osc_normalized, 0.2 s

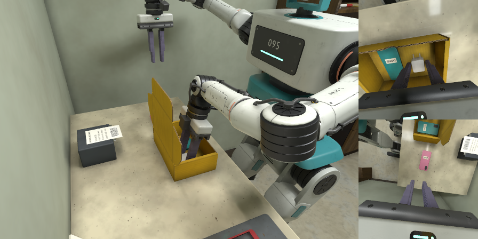R 410 -345 245, -1 9 -100, 100 5 0, 26. L 418 14 21, 21 1 -98, -4 100 0, 48. Base. Camera 627 540 540, -28 -79 -54, -95 33 1

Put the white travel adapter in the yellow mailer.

[0.006, 0.014, 0.000, 0.000, 0.000, 0.000, 0.60, 0.000, 0.000, 0.017, 0.000, 0.000, 0.000, 0.25, 0.000, 0.000, 0.000]
